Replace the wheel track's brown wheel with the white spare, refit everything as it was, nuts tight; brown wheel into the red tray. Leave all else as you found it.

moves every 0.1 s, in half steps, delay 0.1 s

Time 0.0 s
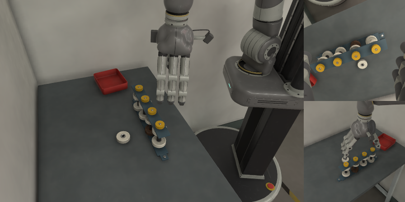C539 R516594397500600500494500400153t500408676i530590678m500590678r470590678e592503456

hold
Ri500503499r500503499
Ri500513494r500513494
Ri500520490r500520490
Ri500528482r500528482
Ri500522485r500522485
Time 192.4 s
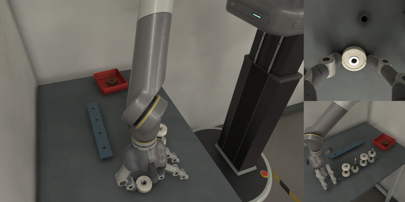C539 R497647342500600500594500535042t500466675i530617663m500531677r470617664e514508410

R500496500i500492505r500492506
R500482500i500492505r500492505
R499462504i500492505m500477493
R502436518i500492505r500497501
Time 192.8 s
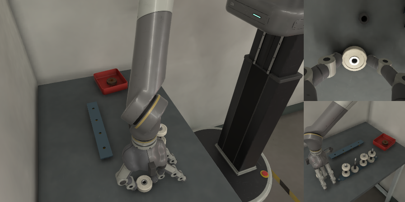C539 R497644342500600500594500535042t500466675i530607670m500531678r470607671e514504411

R504418534i500492505r500496502
R506416552i500493504r500494503
R508424570r500493504
R509434583
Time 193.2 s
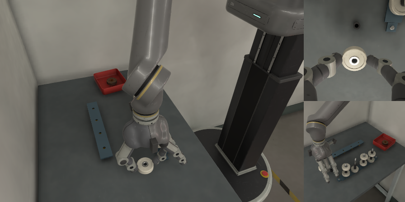C539 R498627352500600500594501535042t500466675i530599675m500531678r470601673e514486422

R509444590i500499500r500496502
R510452596e505436578
R509458598
R509464600i500498501r500498500
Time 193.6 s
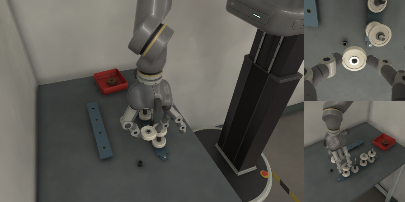C539 R500615372500600500594501535042t500466675i530597676m500531678r470597676e516471438

R511474599
R510498589
R506520574
R503534543
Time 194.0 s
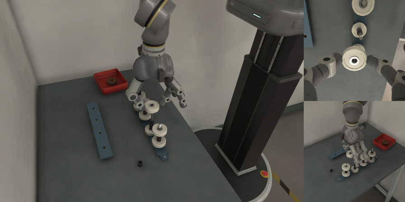C539 R502612393500600500594500535042t500466675i530595677m500531678r470595676e518464449

R502536516
R502524501
R501508498
hold
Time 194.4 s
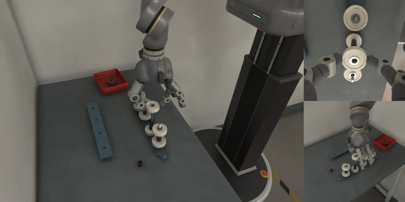C539 R502618396500600500594500535042t500466675i530595677m500531678r470595676e516466448

hold
hold
R500502500
R500504500
R498508499
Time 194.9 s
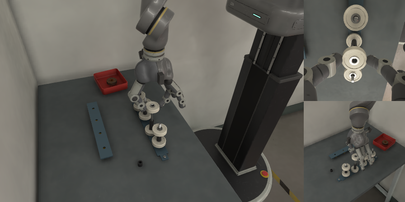C539 R502619396500600500594500535042t500466675i530595677m500531678r470595676e516467448

R498510499
R500510500
R500508500
R500508500
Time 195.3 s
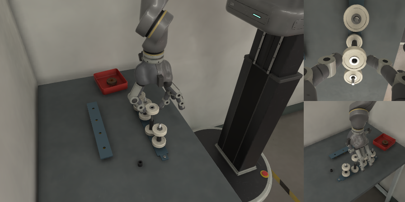C539 R502621396500600500594500535042t500466675i530595677m500531678r470595676e515468447

R500510500
R500510500
R499510502
R499510502
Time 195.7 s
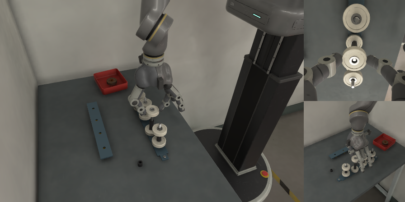C539 R502623396500600500594500535042t500466675i530595677m500531678r470595676e515470446

R500508500
hold
hold
R502500501
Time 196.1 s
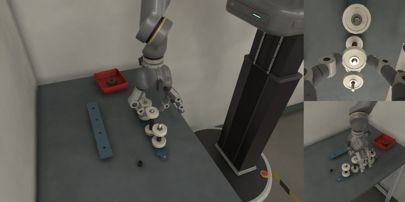C539 R502624396500600500594500535042t500466675i530595677m500531678r470595676e514471446

hold
R500502500
R500510500
R500520500
